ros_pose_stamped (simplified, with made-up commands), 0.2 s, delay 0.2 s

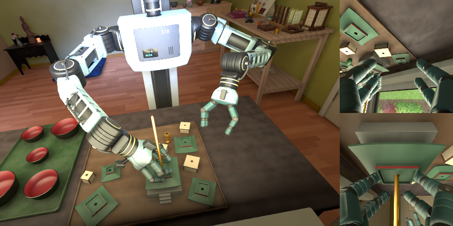R 599 -52 85, 3 62 -79, -100 5 0, 52, tips 18 -33 131, 19 35 131, -19 21 129, -19 -21 129. L 516 142 142, 47 -39 -79, 63 78 -1, 67, tips 19 42 131, 19 -42 131, -19 -42 131, -19 42 131. Base. Camera 943 -47 567, -78 6 -62, 14 99 -8
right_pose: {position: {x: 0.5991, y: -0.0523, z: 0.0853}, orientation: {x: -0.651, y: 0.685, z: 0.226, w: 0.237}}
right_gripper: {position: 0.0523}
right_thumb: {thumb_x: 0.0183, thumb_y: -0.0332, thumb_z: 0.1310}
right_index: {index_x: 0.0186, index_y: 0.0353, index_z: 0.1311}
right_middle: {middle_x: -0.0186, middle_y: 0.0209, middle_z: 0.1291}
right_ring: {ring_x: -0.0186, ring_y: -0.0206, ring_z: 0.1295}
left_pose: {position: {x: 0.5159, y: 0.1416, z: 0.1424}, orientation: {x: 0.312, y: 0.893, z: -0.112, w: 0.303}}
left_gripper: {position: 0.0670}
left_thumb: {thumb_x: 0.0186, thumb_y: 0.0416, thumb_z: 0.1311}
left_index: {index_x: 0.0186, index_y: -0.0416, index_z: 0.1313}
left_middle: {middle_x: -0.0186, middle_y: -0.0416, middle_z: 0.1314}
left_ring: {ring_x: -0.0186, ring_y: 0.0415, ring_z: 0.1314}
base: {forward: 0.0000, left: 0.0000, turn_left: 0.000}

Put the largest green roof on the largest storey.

right_pose: {position: {x: 0.5991, y: -0.0521, z: 0.0847}, orientation: {x: -0.651, y: 0.685, z: 0.225, w: 0.237}}
right_gripper: {position: 0.0374}
right_thumb: {thumb_x: 0.0183, thumb_y: -0.0294, thumb_z: 0.1310}
right_index: {index_x: 0.0176, index_y: 0.0281, index_z: 0.1312}
right_middle: {middle_x: -0.0186, middle_y: 0.0276, middle_z: 0.1305}
right_ring: {ring_x: -0.0186, ring_y: -0.0275, ring_z: 0.1308}
left_pose: {position: {x: 0.5163, y: 0.1337, z: 0.1455}, orientation: {x: 0.320, y: 0.889, z: -0.108, w: 0.308}}
left_thumb: {thumb_x: 0.0186, thumb_y: 0.0418, thumb_z: 0.1311}
left_index: {index_x: 0.0186, index_y: -0.0419, index_z: 0.1313}
left_middle: {middle_x: -0.0186, middle_y: -0.0419, middle_z: 0.1313}
left_ring: {ring_x: -0.0186, ring_y: 0.0419, ring_z: 0.1314}
base: {forward: -0.0001, left: 0.0000, turn_left: 0.000}
